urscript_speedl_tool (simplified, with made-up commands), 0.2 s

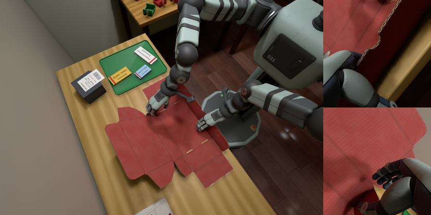R -26 644 261, 1 100 0, -86 1 -52, 45, tips 12 11 104, 18 68 105, 3 69 105, -10 69 102. L 196 745 240, 0 100 0, 92 0 39, 81, tips 12 11 103, 17 -89 104, 3 -89 105, -10 -90 102. Base. Camera 759, -2 92 39, 100 3 0

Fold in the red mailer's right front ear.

right: speedl(in_tool([0.001, -0.002, 0.001, 0.00, 0.00, 0.00]), a=5)
right: rq_move(113)
right: set_thumb([0.000, 0.000, 0.000])
right: set_index([0.000, 0.000, 0.000])
right: set_middle([0.000, 0.000, 0.000])
right: set_ring([0.000, 0.000, 0.000])
left: speedl(in_tool([0.000, 0.000, 0.000, 0.00, 0.00, 0.00]), a=5)
left: rq_move(0)
left: set_thumb([0.000, 0.000, 0.000])
left: set_index([0.000, 0.000, 0.000])
left: set_middle([0.000, 0.000, 0.000])
left: set_ring([0.000, 0.000, 0.000])
set_base([0.000, 0.000, 0.00])
